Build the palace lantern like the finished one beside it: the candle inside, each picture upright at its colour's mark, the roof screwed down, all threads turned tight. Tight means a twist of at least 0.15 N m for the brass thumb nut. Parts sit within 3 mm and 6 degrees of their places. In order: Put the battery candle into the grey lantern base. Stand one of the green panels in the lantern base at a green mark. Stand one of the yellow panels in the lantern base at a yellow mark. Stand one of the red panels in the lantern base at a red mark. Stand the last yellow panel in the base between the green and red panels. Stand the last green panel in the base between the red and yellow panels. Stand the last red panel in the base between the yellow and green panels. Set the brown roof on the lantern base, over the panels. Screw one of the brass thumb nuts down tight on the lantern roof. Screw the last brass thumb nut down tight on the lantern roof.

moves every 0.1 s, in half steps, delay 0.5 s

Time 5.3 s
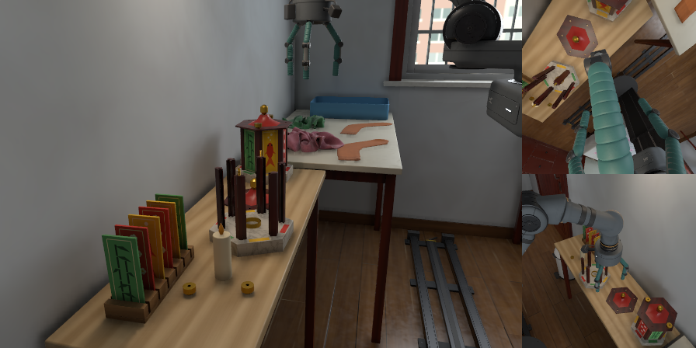C518 R531524528500600499526501597128e579435499

hold
B500503500
B500511500
B500522500
B500533500
B500543500
B500551500
B500558500
B499562499
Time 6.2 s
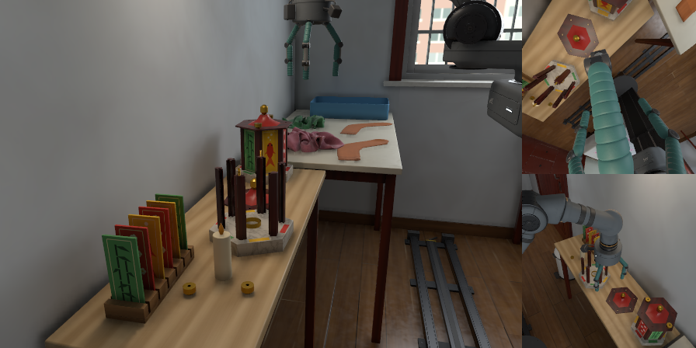C518 R529524523500600499526501597128e578435494

B499565499
B500566500
B500566500
B500563500
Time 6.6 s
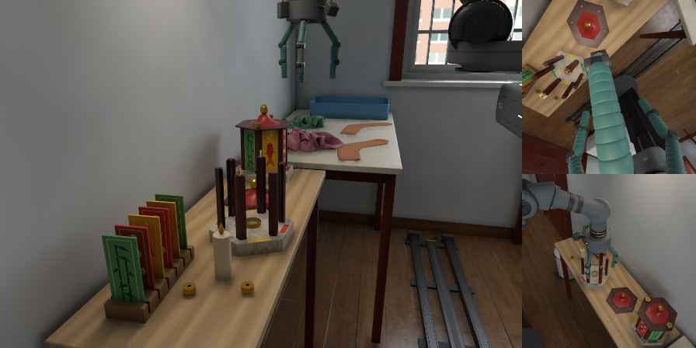C518 R524524503500600499526501597128e572435474

B500558500
B500551500
B500543499
B499534500
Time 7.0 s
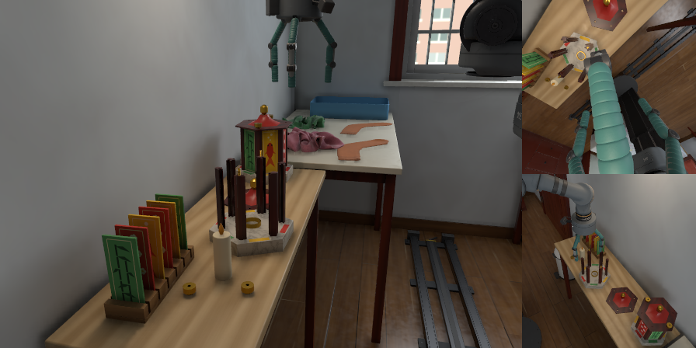C518 R517524475500600499526501597128e565435446

B499524500
B500513500
hold
hold
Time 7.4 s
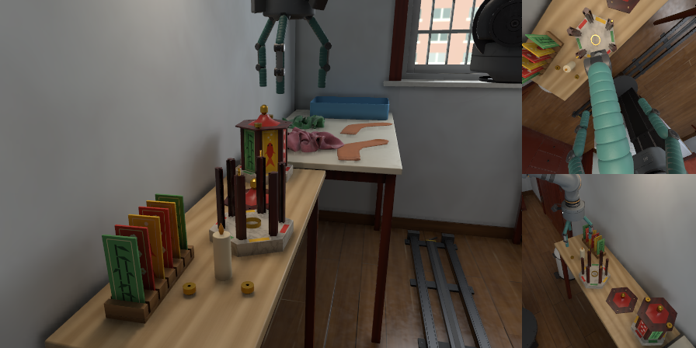C518 R510524451500600500526500597128e559435424

hold
hold
hold
hold
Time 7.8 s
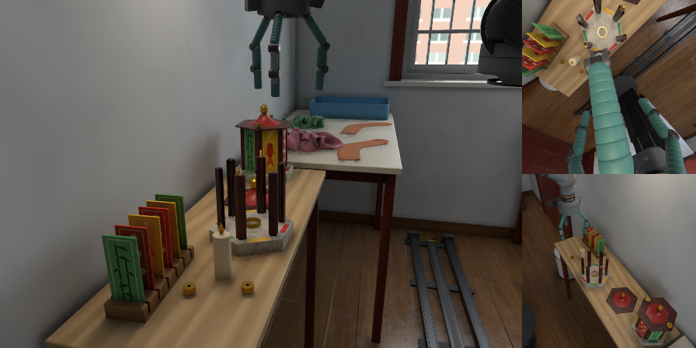C518 R509524446500600500526500597128e557434417

hold
hold
hold
R493510495500506500460
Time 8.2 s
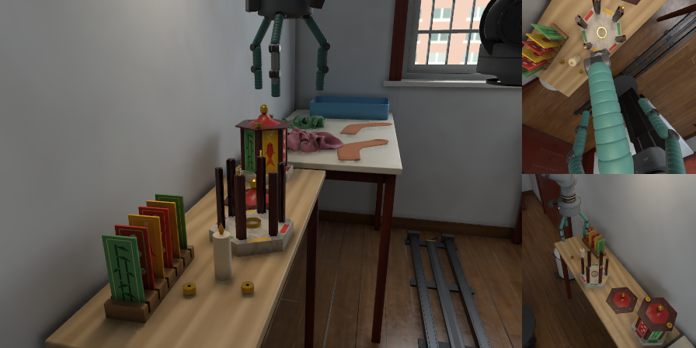C518 R509524447500600499526501597128e557435417

R484520490500512500460
R475536483500522500460
R467548478500530500460
R460558475500534500460
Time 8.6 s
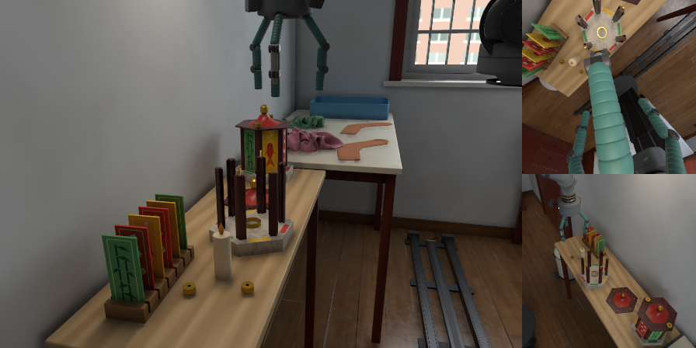C518 R509525447500600499527501596128e557435417

R458558474500534502460
R458558472502536502460
R460558473502536502466
R458560472500536502500
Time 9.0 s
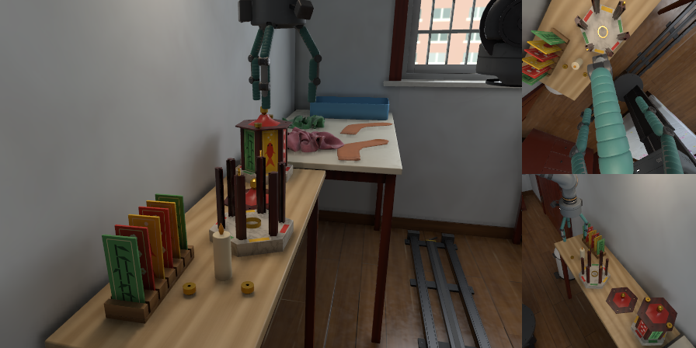C518 R504532443500600499541501591109e552437417

R458560474500536502500
R458558474500536502500
R458558474500536502500
R458560474500536502500
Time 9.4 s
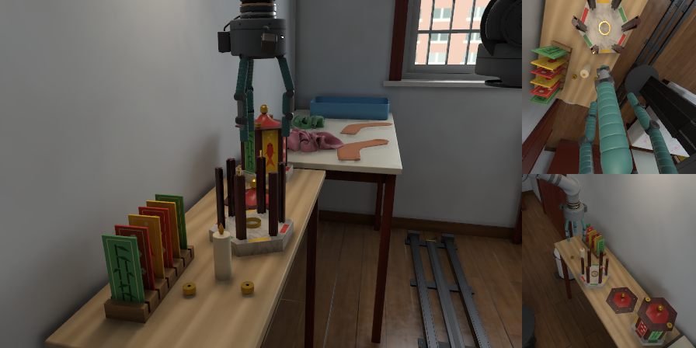C518 R495545438500600500564500577072e542444415

R460560475500536502500
R466564477500536502500
R473566482502534502500
R482558490500524502500
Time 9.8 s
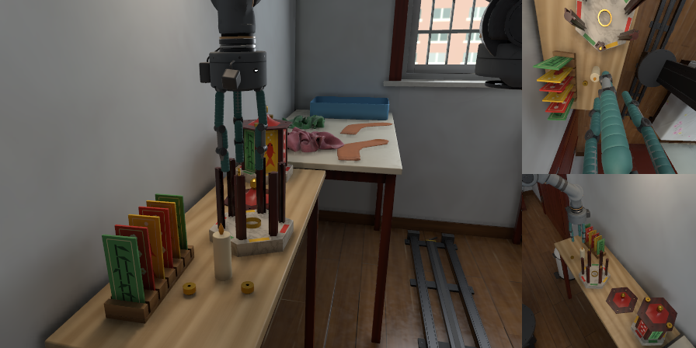C518 R486558432500600499583500556057e532453412

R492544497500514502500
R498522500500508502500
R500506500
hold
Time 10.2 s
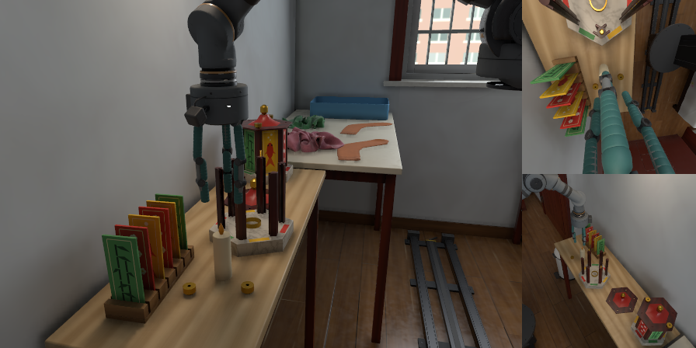C518 R479572427500600500595500532057e523464410

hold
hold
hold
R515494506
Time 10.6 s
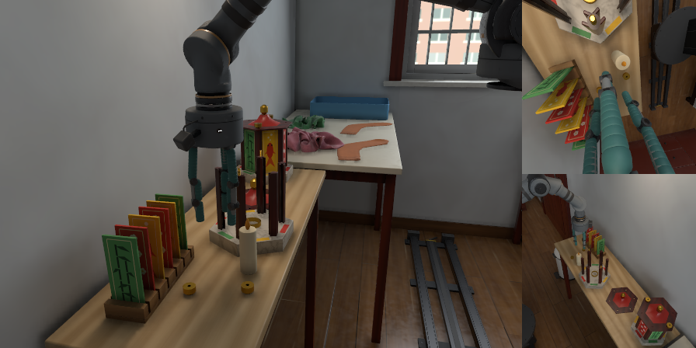C518 R478578426500600500597500525057e522468410

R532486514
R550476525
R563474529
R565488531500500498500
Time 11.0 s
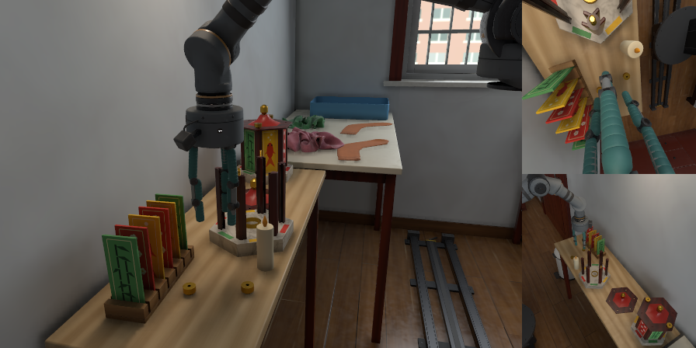C518 R478578427499600500597501525057e522468410

R558506526
R537522517
R513528506
R500520500
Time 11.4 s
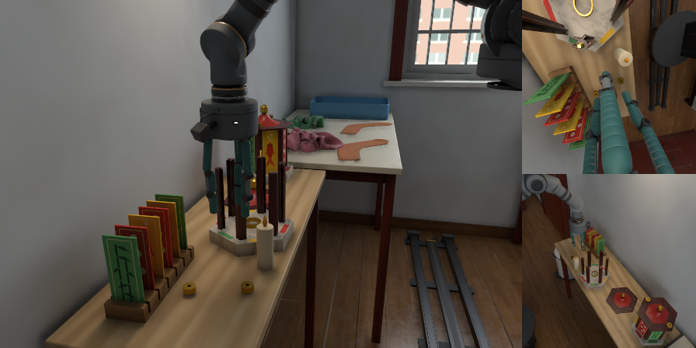C518 R488574431499600500597501525057e528460413

hold
hold
hold
R513514504500498500500
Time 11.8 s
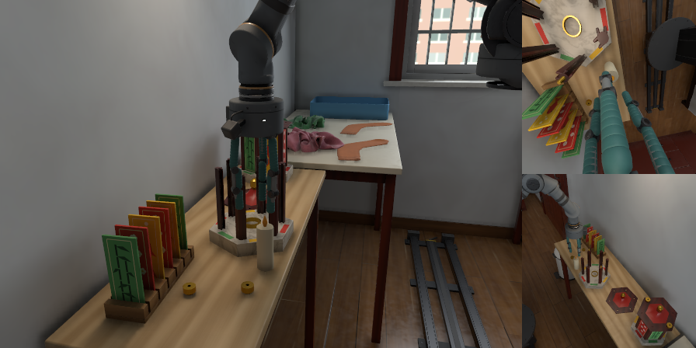C518 R496578435500600500597500525057e530459417

R523530509
R521540509
R511542505
R502542502
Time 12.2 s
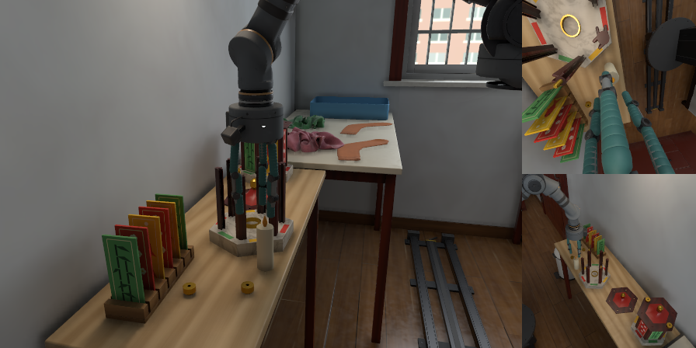C518 R496578435500600500597500525057e530459417

R500538500
R500534498
R500526500500500502471
R498516500
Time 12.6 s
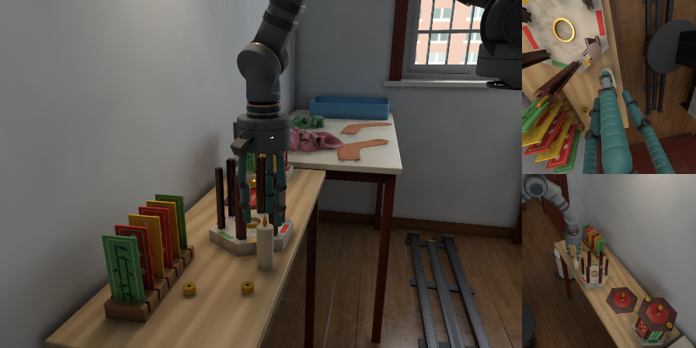C518 R500586437500600500597500526057e529463420

R500506500500500500500
hold
hold
hold
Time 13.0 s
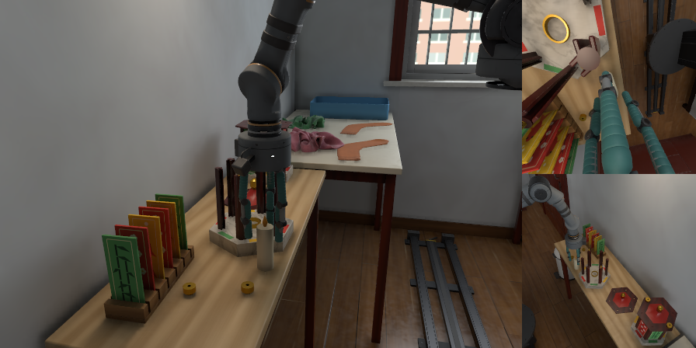C518 R499593436500600500597500526056e526469421

hold
hold
hold
R500478500
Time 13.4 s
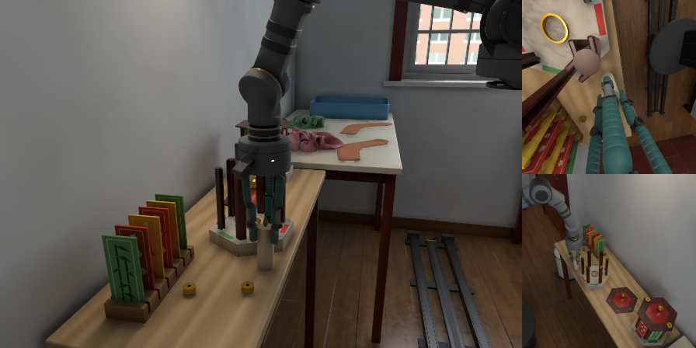C518 R499594436500600500597500526034e526470422

R500456500
R500450500
R502460500
R500478500
hold
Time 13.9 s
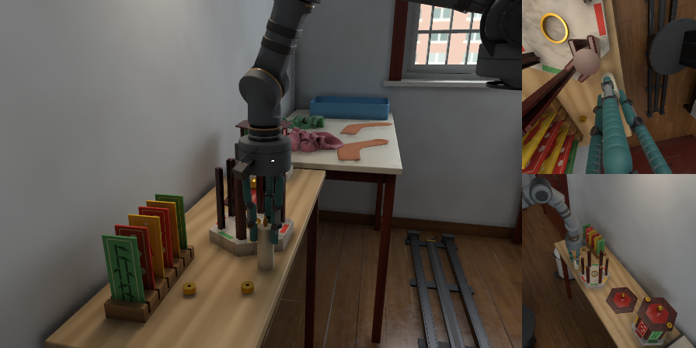C518 R499591437499600500597501526033e527468421

hold
R500500500
R500490500e500490502
R500474500e500474502
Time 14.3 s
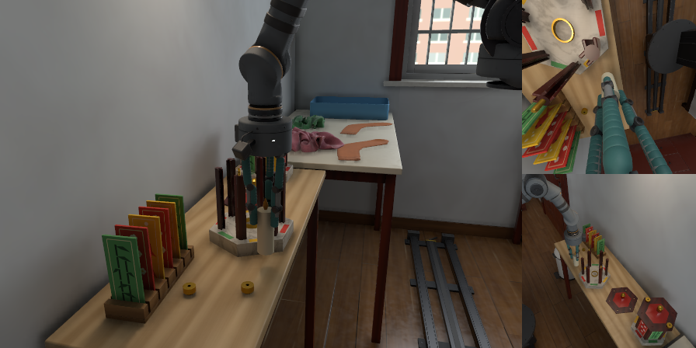C518 R499584436499600500597501526033e529462420

R500460502e500462500
R502458500e500458500
R500466500e498464500
R500480500e498480500
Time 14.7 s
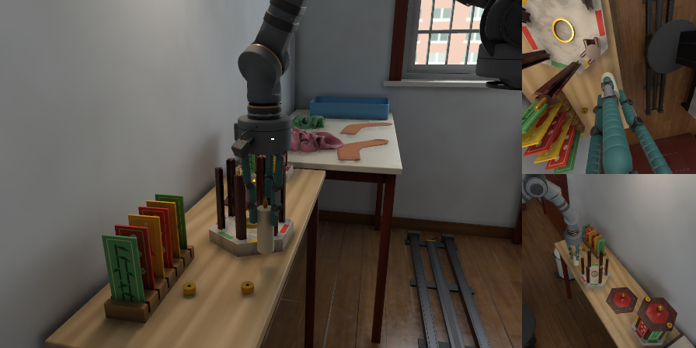C518 R499582436500600500597500526033e529461420

R500494500
hold
hold
hold
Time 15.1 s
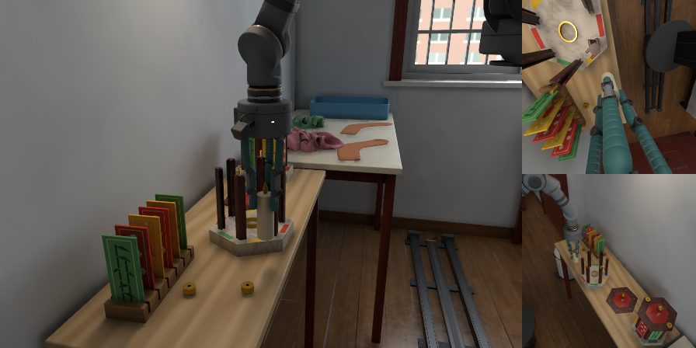C518 R499574437500600500597500526033e529453420

R500478500
R500454502
R499426506
R498406512
R495396525
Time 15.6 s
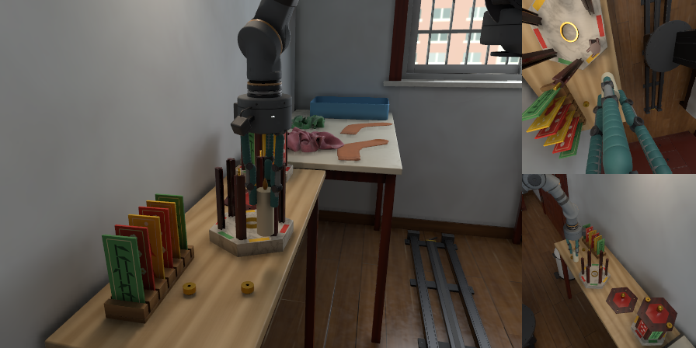C518 R500574436500600500597500526033e529452420

R493400539
R487418563
R481438581
R478464598
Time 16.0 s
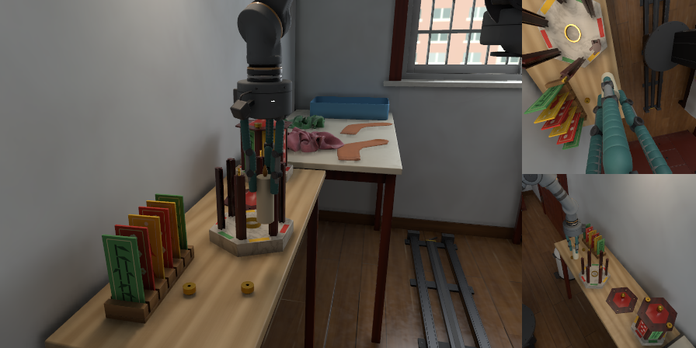C518 R499562437499600500597501526033e535442417

R476490604
R478520598
R481548581
R489578548
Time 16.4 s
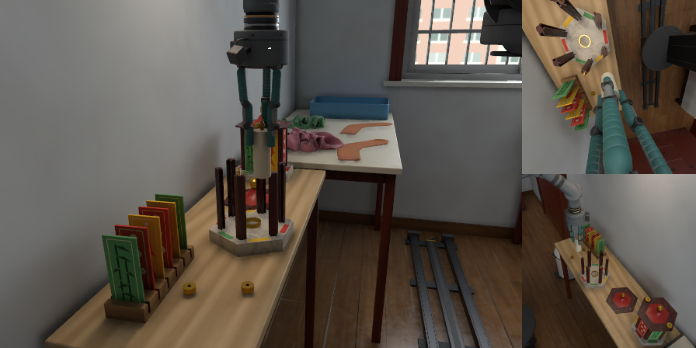C518 R497542447500600500597500526033e540439422

R494602517
R498610500
R497608496
R498590500
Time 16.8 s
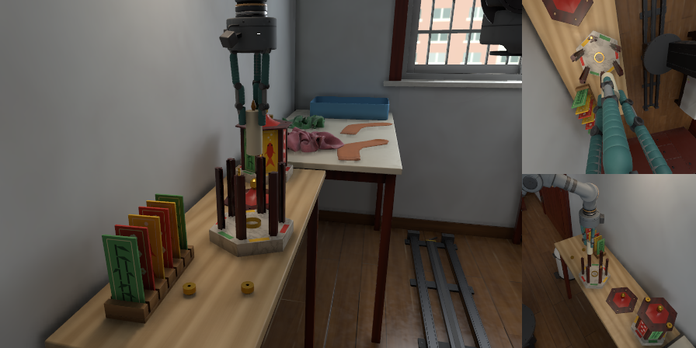C518 R493542468500600499597500526033e537455436

R500570502
R500544500
R500522498
hold
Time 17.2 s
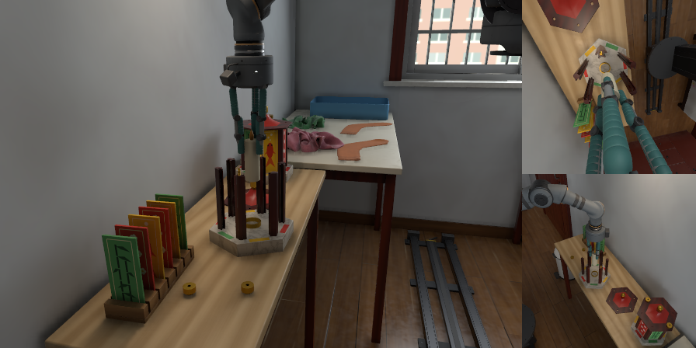C518 R492564472500600499596500526033e534468439

R500502500
hold
hold
hold
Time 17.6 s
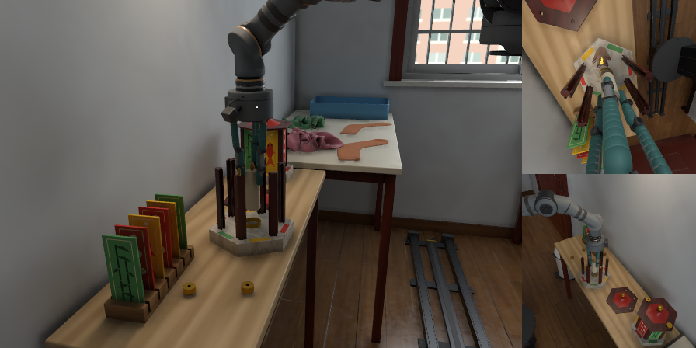C518 R492577472500600500597500526033e532475440

R500504498
R500508498
R498512498500502498500
R498512500
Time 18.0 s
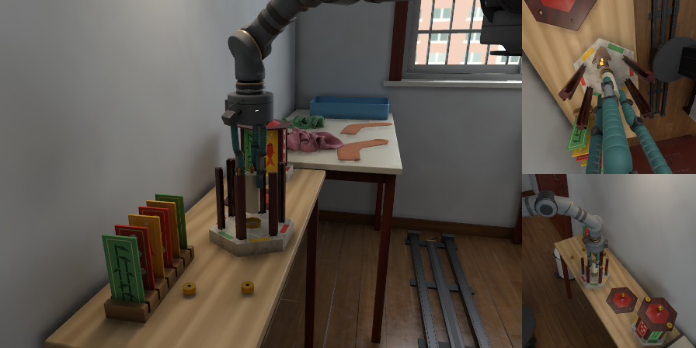C518 R492577472499600500597501526033e532475440

R500512500500500500500
R500510500
R500510500
R498510500
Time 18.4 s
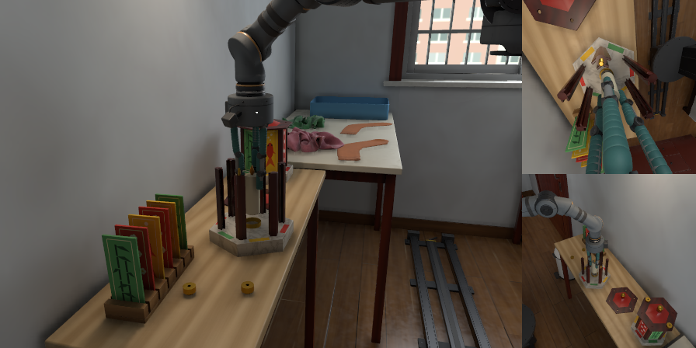C518 R491579472500600499597500525033e532477440

R498512500
R500512500
R500510500
R500510500
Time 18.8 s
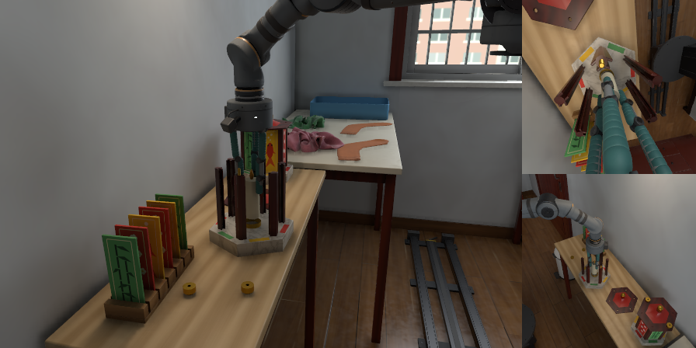C518 R491581472500600500597500526033e532479440

R500510500
R500510500
R500506500
R500504500500500500515
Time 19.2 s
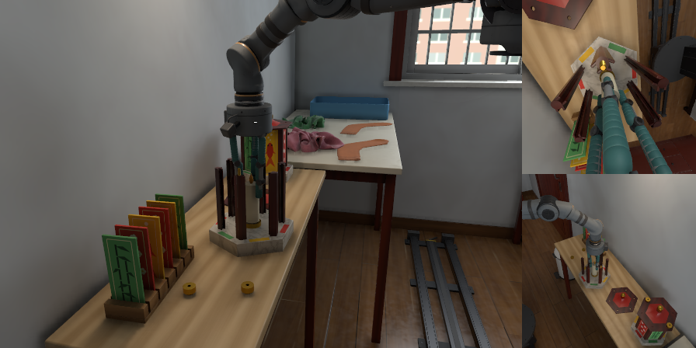C518 R491584472500600500597500526033e532481440

hold
hold
hold
hold
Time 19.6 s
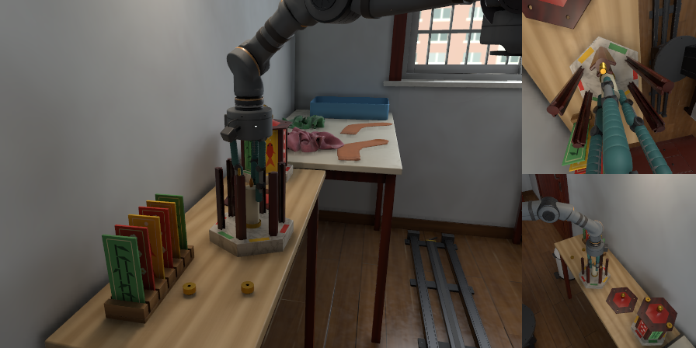C518 R491586472500600500597500526033e532483441

hold
R500476500
R500448500
R500426500
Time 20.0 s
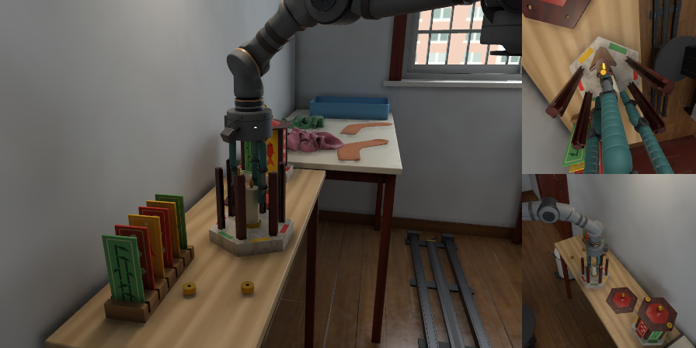C518 R491586472500600500597500526048e532483441

R502416498
R497410496500500500500
R489410492501500504500
R459434469501498510500
R428462448502498514500
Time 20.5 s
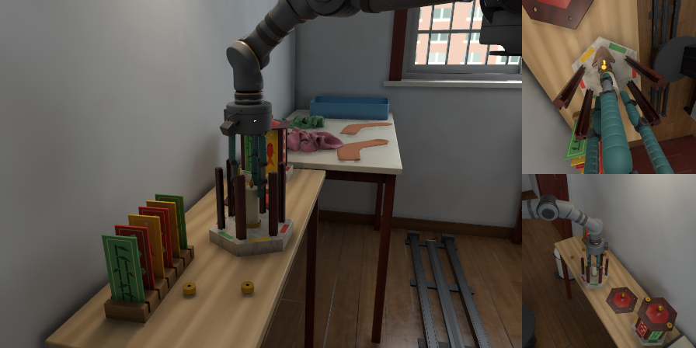C518 R491576472500600500597500525048e532475440

R408486436504496516500
R404496435505496518481
R406500435505498518500
R408500438505498518500
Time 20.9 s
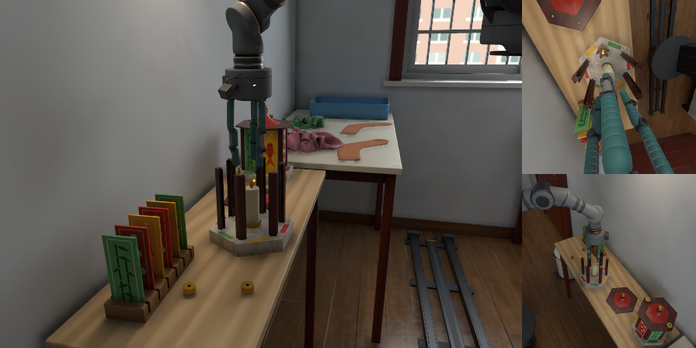C518 R487558469495600501596504526048e534461436

R408508438505496520500
R415520441505496518500
R444534462504498514500
R473542484503498510500
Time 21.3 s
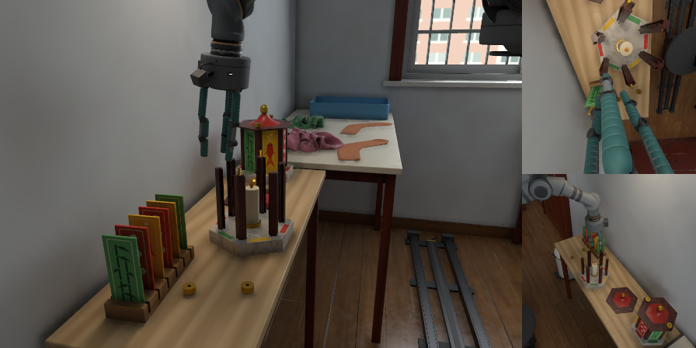C518 R470557457485599503595514528044e527461425

R494530499501500506500
hold
hold
hold
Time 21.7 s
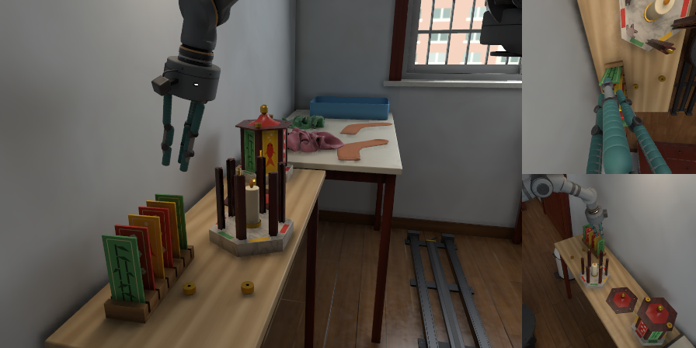C518 R451559444473596506592524531029e521467417

R500520500
R502538500
R502548500500498502500
R500544502
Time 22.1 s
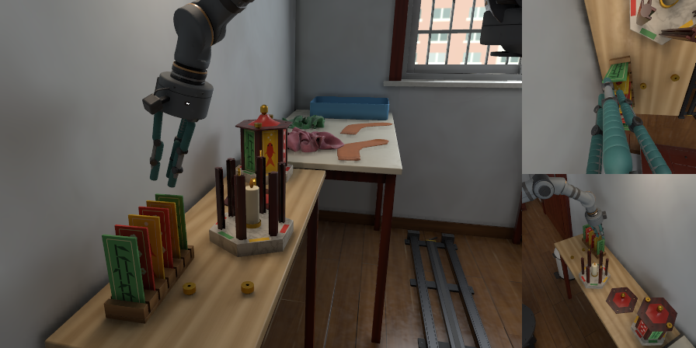C518 R450564443470595507591527531029e520468417

R501538506500500500500
R501528506500500500479
R501516504
R500506502
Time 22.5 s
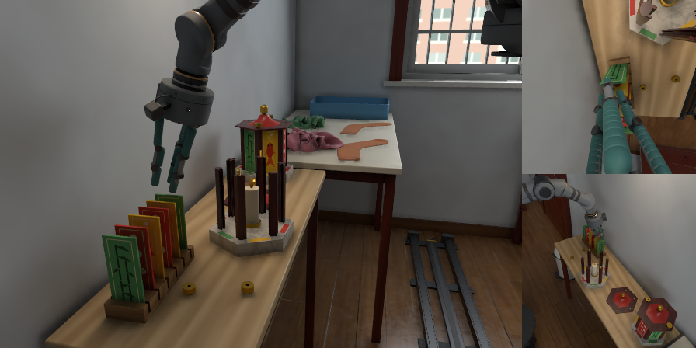C518 R450570443470595507591527531029e520472417

hold
hold
hold
R500476500
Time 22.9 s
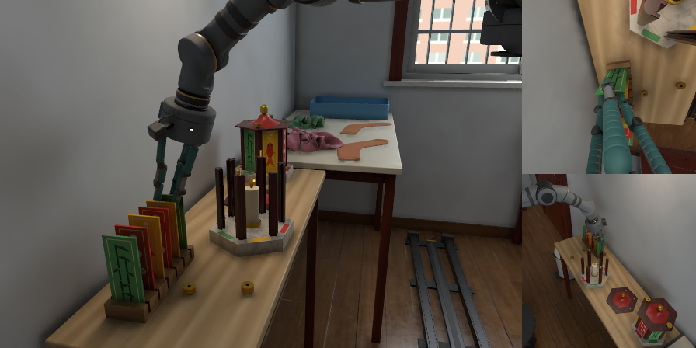C518 R450577444469595506591527532025e519478418

R500448500500502500497
R507422503500510500500
R517412508498518498500
R531408518500524498500
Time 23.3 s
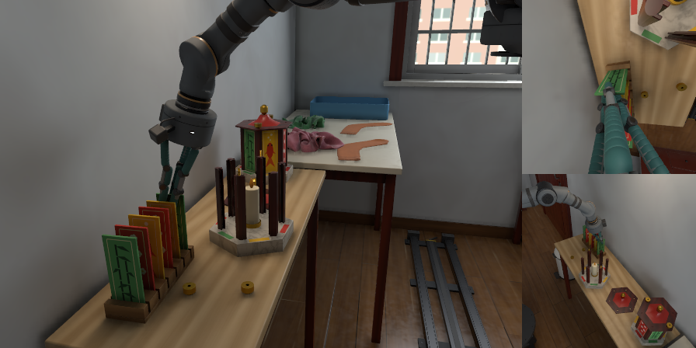C518 R450578444469595507591527532011e519478418

R546414526499528496500
R555416531500532498500
R559418532500534498500
R559418532500532498500
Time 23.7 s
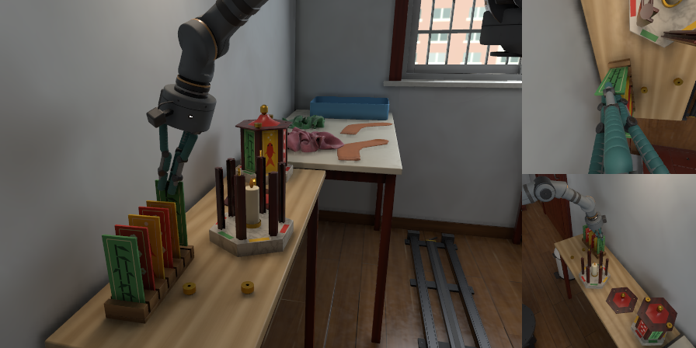C518 R451565444469595508592527527010e521465417

R557418534500532498500
R559420534500532498500
R559430532500530500500
R546470524500524500500
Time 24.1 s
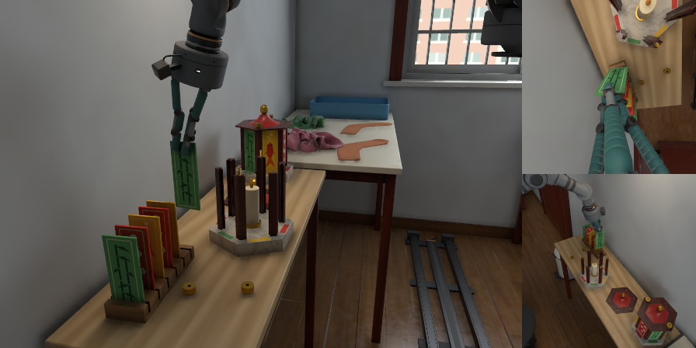C518 R461547450472595514596527507010e529448415

R529508516500518500500
R509518507
R503508504
hold
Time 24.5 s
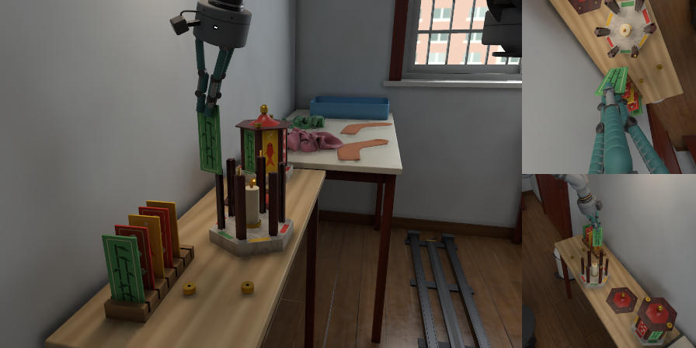C518 R473529457476595520595527484010e539437413

hold
R500500500
hold
R498502500
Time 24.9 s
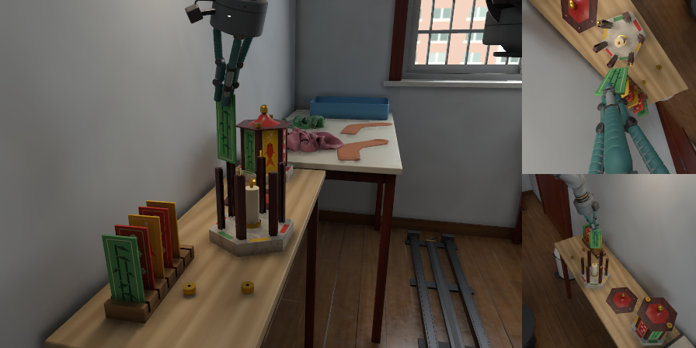C518 R478529460478595522593528474010e540436413

R498500500
hold
hold
hold
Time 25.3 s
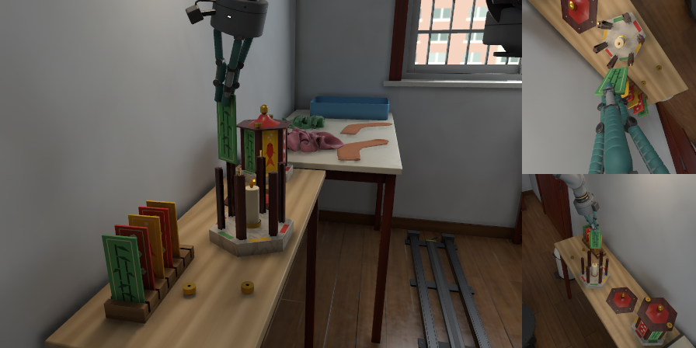C518 R479529460478595522593527474010e540436413

R500504500
R500508500
R500510498500502498500
R500510498
R500512498
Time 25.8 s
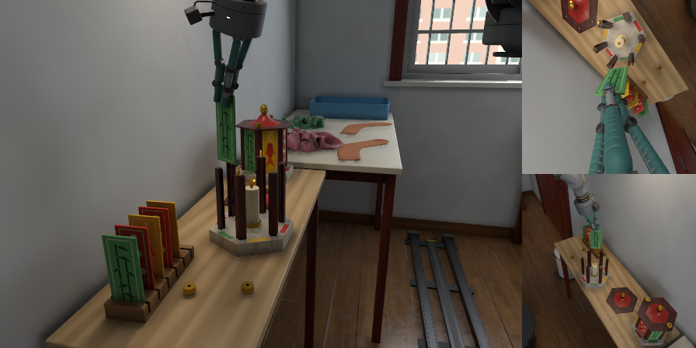C518 R478529460478595522593527474010e540436414

R502512500
R502512500
R500510500
R500510500
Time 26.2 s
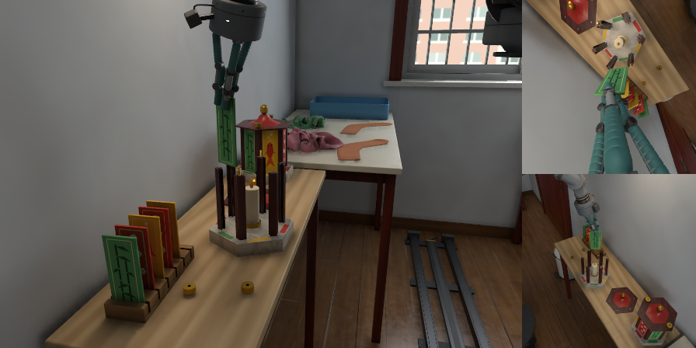C518 R478531460479595522593527473010e539437414

R500510500
R500512498
R500508498
R500504500
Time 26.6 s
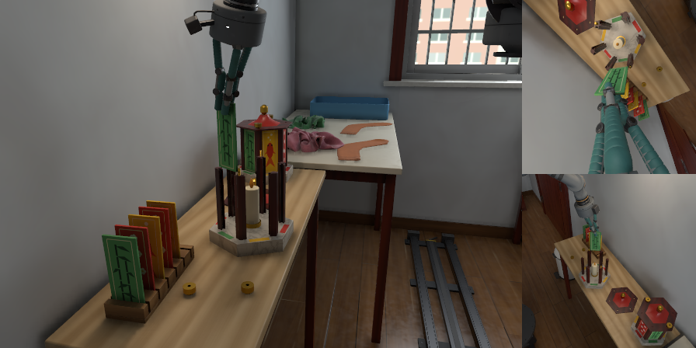C518 R479533460479595522593526474010e538438414

hold
hold
hold
hold
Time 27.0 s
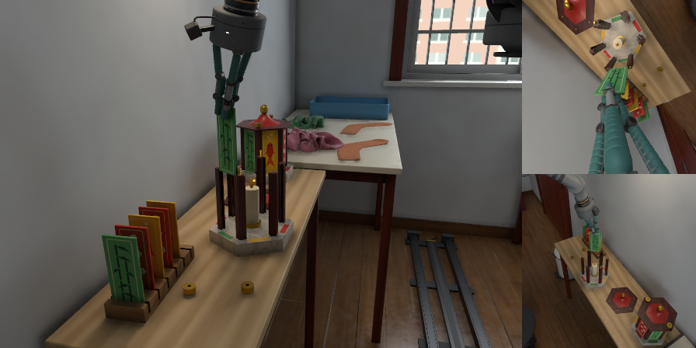C518 R479536460479595522593527474010e538439414

hold
R502498500
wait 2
R500524500
R500550500
R500568500
R500576500
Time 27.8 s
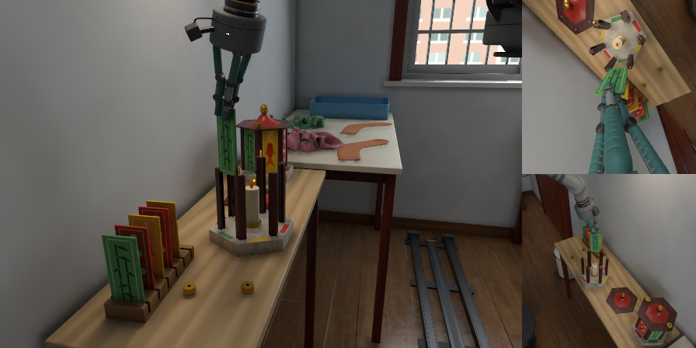C518 R479536460479595522593527474010e538439414

R500582500
R500582500
R500580500
R500574500
